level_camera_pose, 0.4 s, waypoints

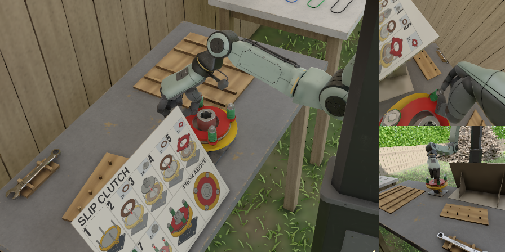R -96 1008 1098, -6 100 -1, -99 -6 -9, 5, tips 20 37 130, 24 70 131, 8 54 75, -13 51 67. Base. Camera 1149, -4 69 72, 100 6 0
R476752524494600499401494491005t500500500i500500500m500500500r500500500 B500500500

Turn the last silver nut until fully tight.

R476752524494600500400494500000t509528482i505478486m500500501
